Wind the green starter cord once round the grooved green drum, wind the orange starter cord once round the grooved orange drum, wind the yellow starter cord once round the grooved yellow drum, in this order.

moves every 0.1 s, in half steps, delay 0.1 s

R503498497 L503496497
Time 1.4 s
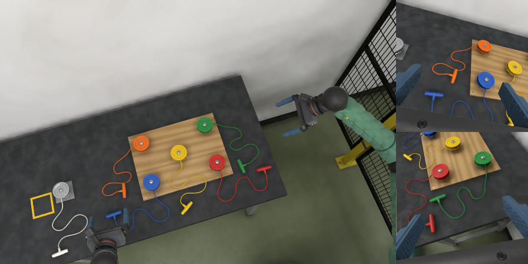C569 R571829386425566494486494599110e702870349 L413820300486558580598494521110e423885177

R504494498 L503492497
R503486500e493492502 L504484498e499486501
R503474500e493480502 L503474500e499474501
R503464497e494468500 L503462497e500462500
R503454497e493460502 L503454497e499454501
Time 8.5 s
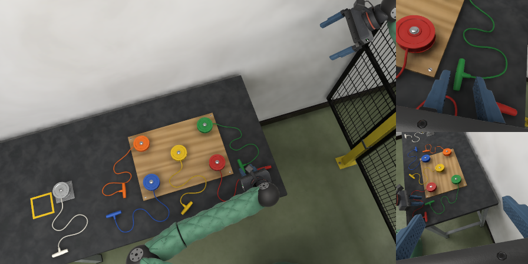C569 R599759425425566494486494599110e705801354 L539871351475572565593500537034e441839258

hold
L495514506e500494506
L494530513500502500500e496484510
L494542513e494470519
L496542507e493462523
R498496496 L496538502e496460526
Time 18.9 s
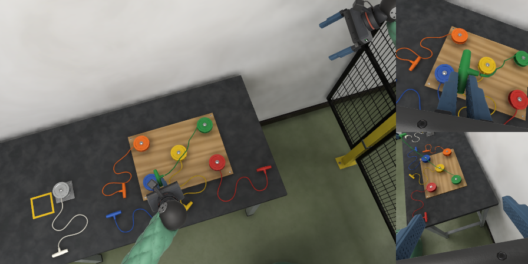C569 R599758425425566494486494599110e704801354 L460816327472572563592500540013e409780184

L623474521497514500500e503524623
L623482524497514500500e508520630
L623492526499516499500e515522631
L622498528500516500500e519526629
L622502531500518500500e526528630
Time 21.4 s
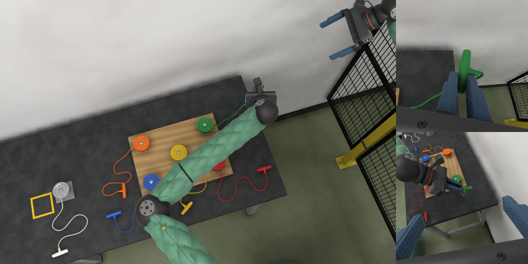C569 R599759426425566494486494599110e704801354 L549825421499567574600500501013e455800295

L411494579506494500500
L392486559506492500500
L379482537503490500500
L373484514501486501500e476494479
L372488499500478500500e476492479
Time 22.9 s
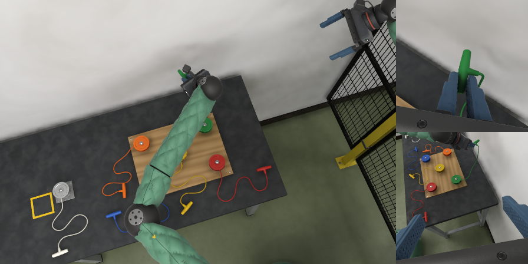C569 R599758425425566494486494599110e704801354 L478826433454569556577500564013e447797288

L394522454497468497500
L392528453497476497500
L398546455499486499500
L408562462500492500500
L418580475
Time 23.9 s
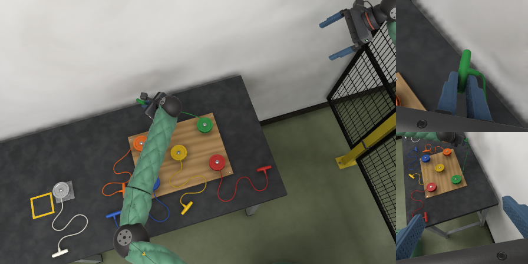C569 R599759425425566494486494599110e704801354 L432860420443572539557500582013e438810273

L480584498e530538521
L497574497500500500500
L510558495
L517550493500498500500
R500498497 L512532495
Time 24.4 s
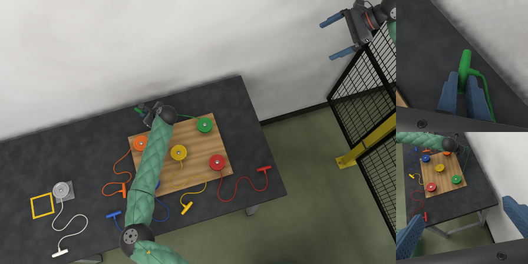C569 R599758425425566494486494599110e704801354 L429879420443572539556500583013e441816274

L510522495
L503508497
hold
L501496499
hold
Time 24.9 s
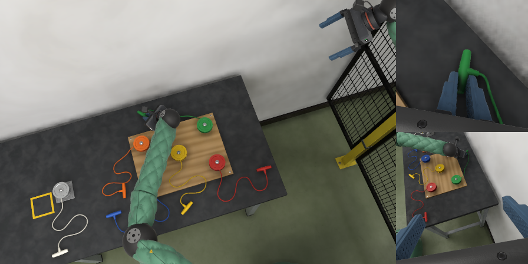C569 R599759425425566494486494599110e704801354 L430885419442572539556500583013e442819274

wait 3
L499496499
hold
hold
R503496497
hold
L501498499500500500521
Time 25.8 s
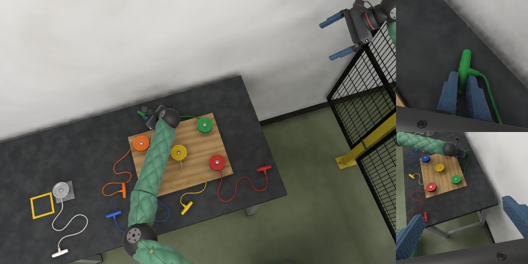C569 R599759425425566494486494599110e704801354 L430885419442572539556500583013e442819274

hold
hold
hold
L500480494
L499450489
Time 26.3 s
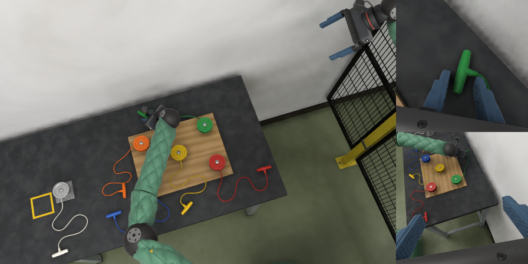C569 R599759425425566494486494599110e704801354 L430885419442572539556500583034e442819274

L494424473500502500500
L488414450500508500500
L483416426499514499500
R498496496 L479430409499520499500e438462419
L475446398499524499500
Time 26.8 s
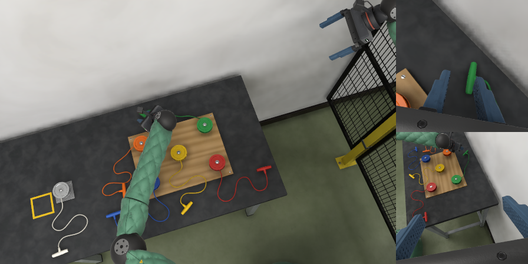C569 R599759425425566494486494599110e704801354 L429869410445572541560500580034e432812263

L473462391497528497500
R501498499 L476476388496532496500
L478482389496534499500
L476488388496536499500
R506498500 L476496382497536497500
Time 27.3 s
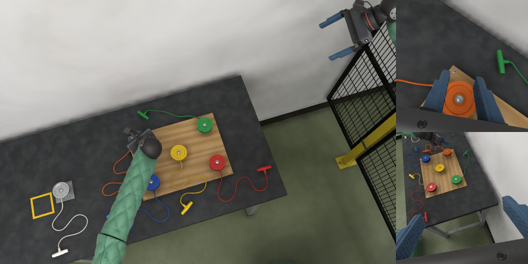C569 R599758425425566494486494599110e704801354 L423860384457574552578501563034e416803232

L479502385497536497500e473460383
R504496498 L479508382497536497500
L477512384496534496500
R503498500 L477518387497532497500
L477526387497530497500
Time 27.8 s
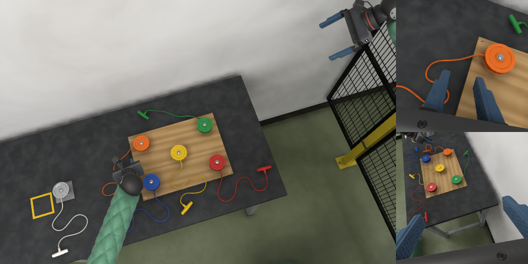C569 R599758425425566494486494599110e704801354 L416861355476576560593501536034e409792198

L479532391497528497500
L481536401497522497500
L485538420499516499500
L493532448499510499500
hold
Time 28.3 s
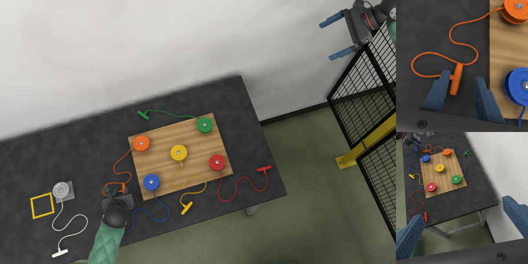C569 R599758425425566494486494599110e704801354 L411870329490578562599500515034e410784175

L502502494500502500500
hold
hold
L502508510
L501524520
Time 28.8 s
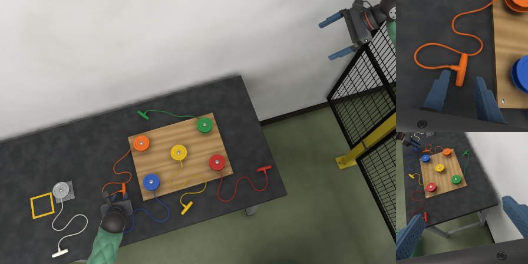C569 R598759425425566493486494599110e704801354 L410872326492578562599500513034e410783173

L503538521
L502540513
L503536505
L503530500
R504496496 L501522496
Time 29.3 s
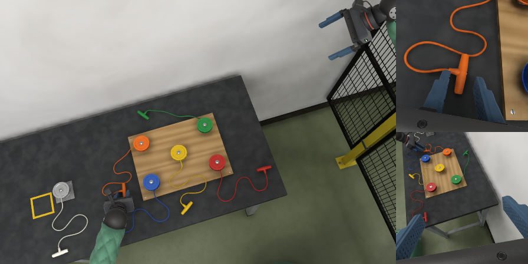C569 R598759425425566494486494599110e704801354 L410881330492578562599500513034e410787179

L503514497
L504508498
hold
hold
R504496498 L501496499499502501466
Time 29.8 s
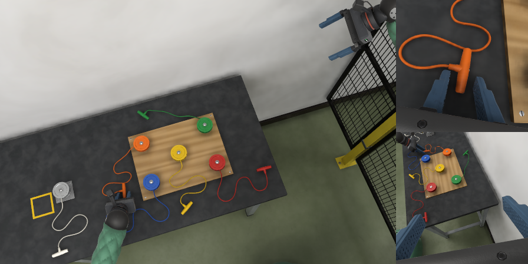C569 R599759425425566494486494599110e704801354 L410886330492578562599500513034e410789180

hold
L501496499500500500500
hold
hold
hold
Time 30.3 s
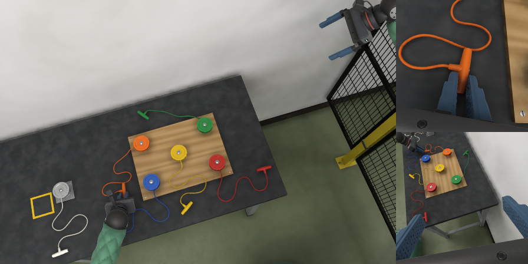C569 R599758425425566494486494599110e704801354 L410886330492578562599500513013e410789180

hold
L504496498
L506496500
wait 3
L501470499
L501442499
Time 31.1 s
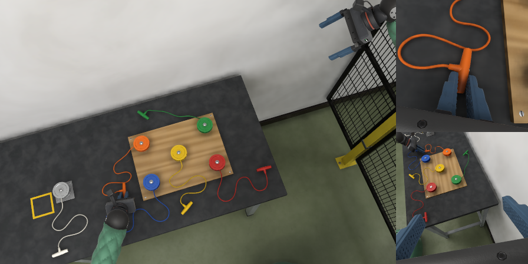C569 R599758425425566494486494599110e704801354 L410885330492578562599500513013e410789181

L499412499
L497396500
L493386502
L489384504500498500500
L482378508501496501500
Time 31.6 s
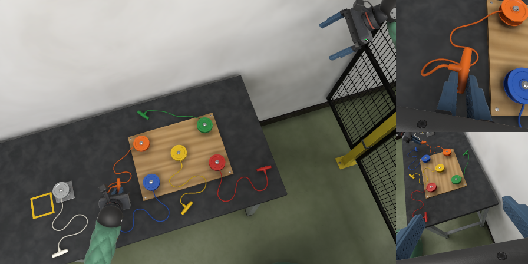C569 R599758425425566494486494599110e704801354 L408859331492578562599500513013e410782174

L481382510501492501500
L474380512501490501500
L471380515503488500500
L467386519503486500500e495496527
L460384524504484501500e492498536
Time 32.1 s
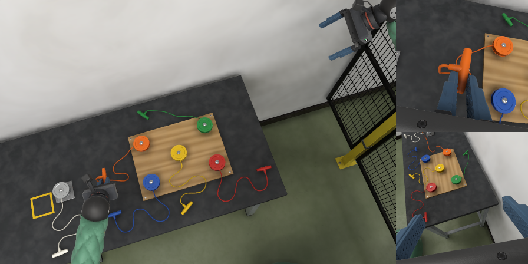C569 R599758425425566494486494599110e704801354 L401829335486577562598500522013e410778173

L454392528504482501500e492502549
L448392534506478502500e492506557
L443398543506476502500
L441404549506476505500
L440416559506478505500
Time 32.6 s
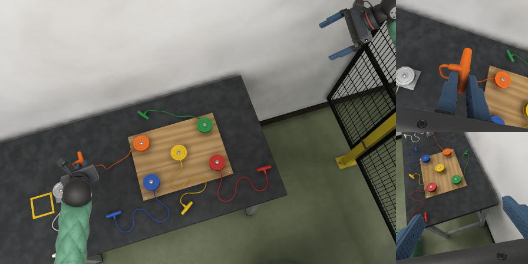C569 R599758425425566494486494599110e704801354 L387804345473574562592500540013e409778184

L439420569507478504500
L441432579507478504500
L446438588507480507500e505504624
L455452596506482505500e511502633
L462458603506484505500e517498641
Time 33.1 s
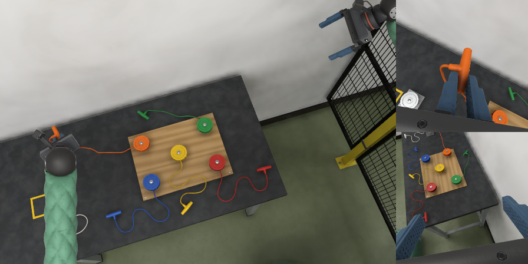C569 R599758425425566494486494599110e704801354 L373789363462570560584500554013e408779203

L480466608506486505500
L500468612506490505500
L528468607504492504500
L553468597
L576468583502498504500
